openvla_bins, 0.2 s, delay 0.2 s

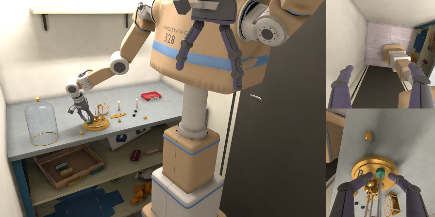R -423 66 1377, 13 76 63, -85 -25 47, 34, tips 0 -26 146, 0 25 147. L 85 -71 483, -3 90 43, -64 -35 68, 126, tips 0 75 146, 0 -74 147. Base. Camera 1507, 4 -90 -43

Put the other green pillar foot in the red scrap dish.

128 128 128 128 128 128 69 128 128 128 128 128 128 128 128 128 128 128 128 255 128 128 128 128 128 128 128 128 128
